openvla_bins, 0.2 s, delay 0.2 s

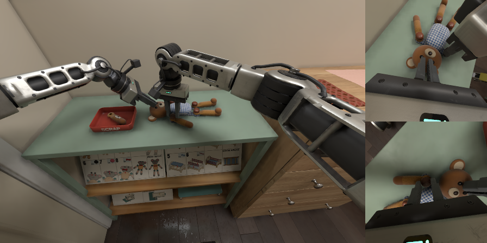R -37 -31 529, 1 73 68, -96 -20 22, 25. L -121 -74 548, 63 39 68, 35 63 -69, 6. Base. Camera 372, 0 -74 -68

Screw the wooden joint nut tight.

128 128 128 128 129 130 92 128 128 128 128 128 128 18 128 128 128
